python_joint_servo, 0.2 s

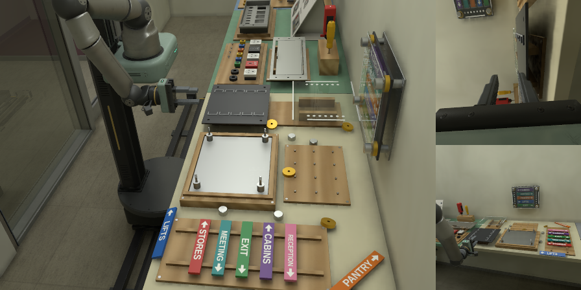R joints 104 61 21 135 91 72 -104, 303 -296 72, 100 0 0, 0 0 -100, 34. Torso joints 539. Base. Camera 604 -1538 786, -15 79 -59, 99 14 -7
arm.servo_j([1.820, 1.071, 0.358, 2.354, 1.580, 1.251, -1.814])
arm.gripper.move(0.034)
torso.move(0.539)
base.move(0.000, 0.000, 0.000)

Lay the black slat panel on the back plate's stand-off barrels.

arm.servo_j([1.820, 1.071, 0.358, 2.353, 1.578, 1.251, -1.811])
base.move(0.001, 0.023, 0.002)
